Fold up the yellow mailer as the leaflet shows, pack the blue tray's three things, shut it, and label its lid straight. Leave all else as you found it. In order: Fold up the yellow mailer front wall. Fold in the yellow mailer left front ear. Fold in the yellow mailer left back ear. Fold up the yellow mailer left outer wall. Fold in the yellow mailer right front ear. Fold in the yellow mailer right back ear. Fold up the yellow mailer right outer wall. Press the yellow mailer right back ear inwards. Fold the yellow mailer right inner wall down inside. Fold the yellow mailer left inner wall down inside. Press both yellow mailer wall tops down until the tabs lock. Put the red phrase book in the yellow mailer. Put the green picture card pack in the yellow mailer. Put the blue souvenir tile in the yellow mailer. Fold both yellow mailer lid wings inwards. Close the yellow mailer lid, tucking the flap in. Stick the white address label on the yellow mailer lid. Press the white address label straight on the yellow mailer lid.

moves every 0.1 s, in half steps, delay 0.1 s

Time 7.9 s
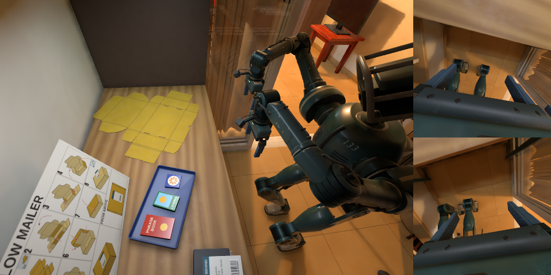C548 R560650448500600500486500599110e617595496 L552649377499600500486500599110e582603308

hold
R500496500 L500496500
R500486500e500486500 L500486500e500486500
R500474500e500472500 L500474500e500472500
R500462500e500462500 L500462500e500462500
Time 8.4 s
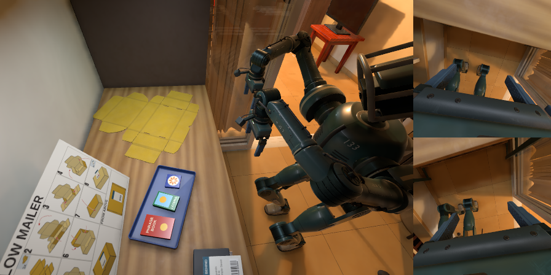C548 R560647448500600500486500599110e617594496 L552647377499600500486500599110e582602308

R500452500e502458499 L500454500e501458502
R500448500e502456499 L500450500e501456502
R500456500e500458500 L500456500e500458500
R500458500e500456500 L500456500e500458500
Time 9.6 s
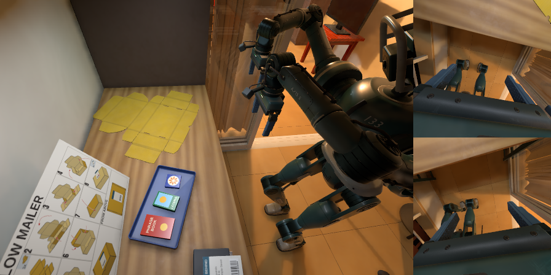C548 R560619448500600500486500599110e618566496 L552618377499600500485500599110e583575308

R500466500e498462501 L500464500e499462498
R500474500e497466502 L500472500e498466497
R500486500e498480501 L500486500e499480498
hold
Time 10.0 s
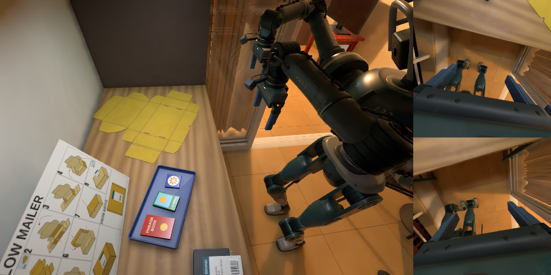C548 R560612448500600501486500599110e617558496 L553612377499600500486500599110e582566308

hold
hold
hold
hold
hold
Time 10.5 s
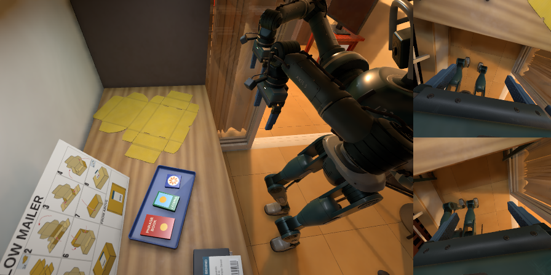C548 R560612448500600500486500599110e617557496 L553612377499600500486500599110e582566308

R498500504498500501500
R493500510494502502500
R487502517491502502500
R483504525488502504500e512524516
R480506530486502505500e515532521
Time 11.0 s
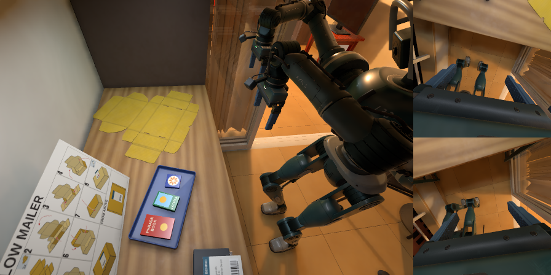C548 R558612450499600497487503599110e618560498 L553612377499600500486500599110e582566308

R475508533483502507500e515544524
R471516539480502507500e513554525
R470524540478500507500e511564524
R469534538476498508500e507572522
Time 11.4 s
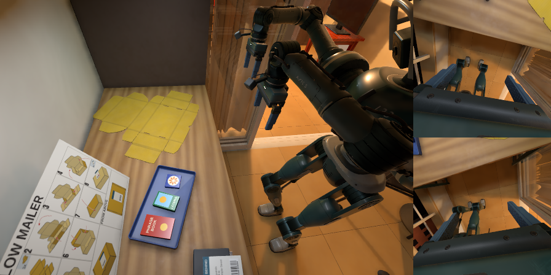C548 R553615458494598483488516598110e621570503 L553612377499600500486500599110e582566308

R465544536476496508500e501580519
R461554529474494509500e495586514
R459564518473490507500e485592506
R454572502474486509500e472594499
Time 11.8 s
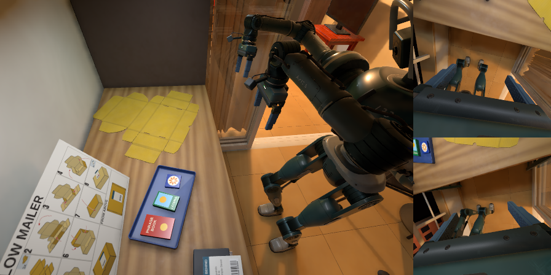C548 R546624466490593464484534593110e622587507 L553612377499600500486500599110e582566308

R454582484476484508500e463598487
R448584464479478508500e451592477
R447588442480474510500e441582467
R443584420483470510500e431578454
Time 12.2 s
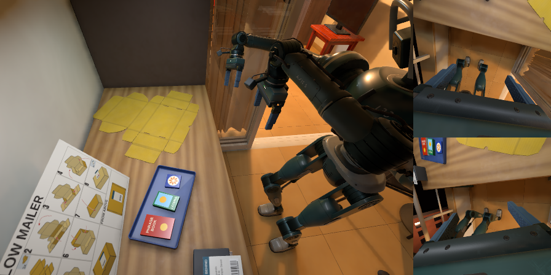C548 R535642462491584446469549581110e613608505 L553612377499600500486500599110e582566308

R446578400487464512500e423568443
R449568384491460514500e419554433
R453558373493458515500e415540426
R459548366497456517500e416526420
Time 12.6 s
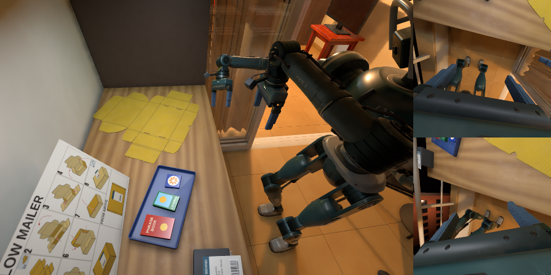C548 R524659441501577436445554564110e596624492 L553612377499600500486500599110e582566308

R463536363501454522500e417512415
R469524367505452524500e425498411
R476516373509452523500e428488409
R479508381512454523500e436478410
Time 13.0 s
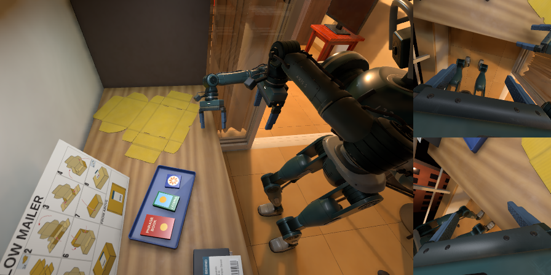C548 R515668411513578438419544538110e578627473 L553612377499600500486500599110e582566308

R482500391513456525500e446470413
R483494403515458527500e455466416
R485490416516460525500e465462422
R487486428516464525500e469462428
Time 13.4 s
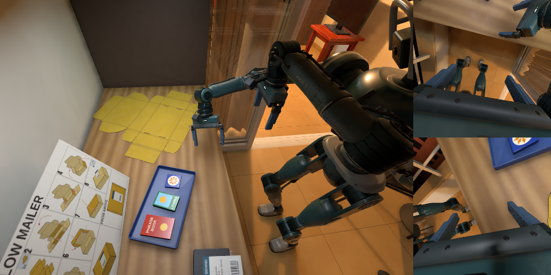C548 R511668387517586452404525511110e566621453 L553612377499600500486500599110e582566308

R488484440515468524500e476462438
R489484451514472519500e484464445
R489484461513476518500e487466452
R490486470512480516500
